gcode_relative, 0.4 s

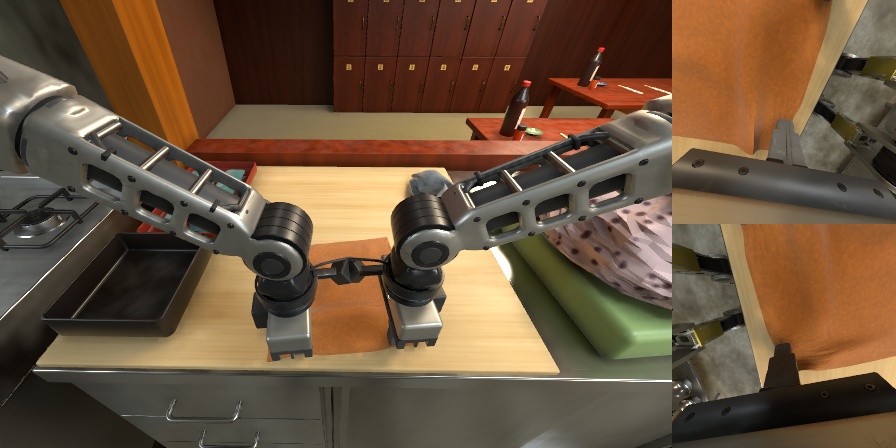R 343 -89 13, 0 0 -100, 100 9 0, 0. L 330 55 13, 1 0 -100, -99 -11 -1, 0. Base. Head 0 40. Camera 125 0 415, 77 0 -64, 0 -100 0

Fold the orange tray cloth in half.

T1 G91 G1 X-4.0 Y-0.9 Z0.0 A0.0 B0.0 C0.0 S3.6
T2 G91 G1 X-3.8 Y-0.9 Z1.0 A0.0 B0.0 C0.0 S4.3
